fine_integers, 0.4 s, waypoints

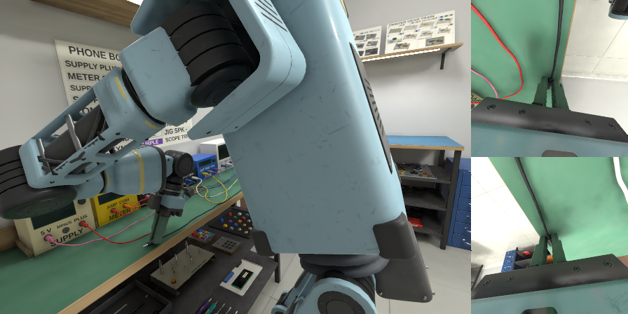R 332 -465 815, -3 -43 -90, 100 -7 0, 11. L 332 172 815, 8 42 -90, -98 19 0, 10. Base. Camera -158 490 1143, 54 -81 -22, -84 -55 -6
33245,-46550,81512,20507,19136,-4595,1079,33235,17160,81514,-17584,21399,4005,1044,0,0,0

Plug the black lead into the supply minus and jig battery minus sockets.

36404,-35799,88018,17062,21820,-3712,0,32330,14237,87608,-14301,23484,3195,0,5,3,0
